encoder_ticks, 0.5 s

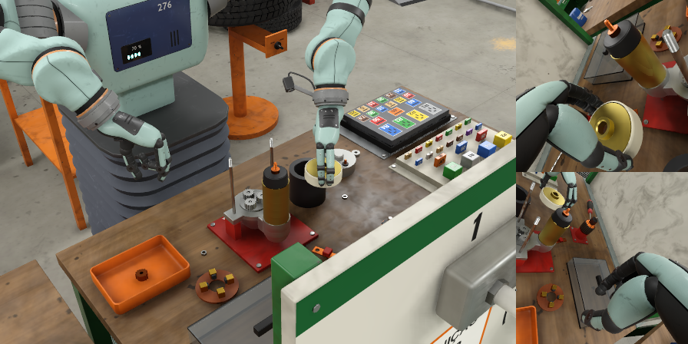R joints 130 87 -123 123 114 -40 22, 447 -217 252, 0 0 -100, 76 65 0, 14, tips 12 21 105, 13 58 105, 5 37 62. L joints 109 59 -114 112 73 -31 62, 496 106 136, 0 0 -100, -77 64 0, 63, tips 13 -2 105, 18 -78 105, 3 -78 106. Torso joints 280. Base. Camera 1133 -520 795, -64 48 -60, 62 79 -3
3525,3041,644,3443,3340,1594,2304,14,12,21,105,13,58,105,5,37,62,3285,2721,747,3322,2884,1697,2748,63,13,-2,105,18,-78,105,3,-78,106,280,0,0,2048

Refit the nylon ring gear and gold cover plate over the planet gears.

3527,3042,645,3443,3342,1592,2303,15,12,21,105,13,58,105,5,37,61,3469,2697,757,3396,3056,1620,2799,49,13,-22,104,18,-64,106,4,-71,105,279,0,0,2048
